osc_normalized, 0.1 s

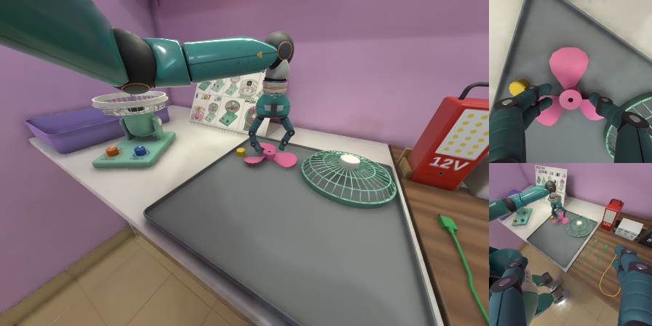R 308 -188 426, 39 63 -67, 79 -60 -11, 126, tips 0 -75 146, 12 74 147, -12 74 147. L 535 332 42, 1 0 -100, 65 -76 1, 55, tips 0 37 145, 12 -36 147, -12 -35 147. Base. Head 46 32. Camera 170 64 258, 59 61 -53, 72 -70 0

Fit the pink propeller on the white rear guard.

[0.000, 0.000, 0.000, 0.000, 0.000, 0.000, -1.00, 0.000, 0.000, 0.000, 0.000, 0.000, 0.000, 0.000, 0.000, 0.000, -0.002, -0.001, -0.026, 0.000, 0.000, 0.000, 0.26, 0.000, -0.009, 0.000, 0.000, 0.008, 0.000, 0.000, 0.008, 0.000, 0.000, 0.000, 0.000, 0.000, 0.000]
